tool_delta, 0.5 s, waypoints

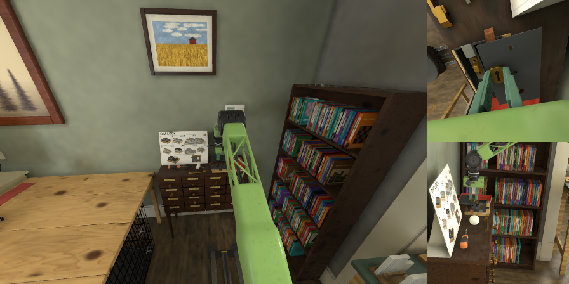R 39 675 1066, 0 100 -1, -8 1 100, 21. Camera 744, 0 43 90, 100 0 0

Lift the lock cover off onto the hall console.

R496574541499500500479
